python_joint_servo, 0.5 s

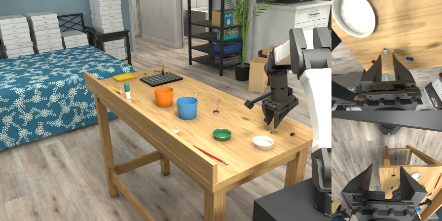R joints 47 20 82 77 89 46, 268 -31 970, 1 2 -100, -1 100 2, 75. L joints 27 45 72 55 80 -59, 478 97 841, 4 -22 -97, 100 7 3, 31. Camera -309 854 1378, 84 -36 -41, -41 -91 -5
right.servo_j([0.814, 0.355, 1.430, 1.338, 1.560, 0.809])
right.gripper.move(0.075)
left.servo_j([0.466, 0.782, 1.259, 0.959, 1.391, -1.029])
left.gripper.move(0.031)

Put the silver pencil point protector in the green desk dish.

left.servo_j([0.467, 0.813, 1.301, 0.887, 1.355, -1.030])
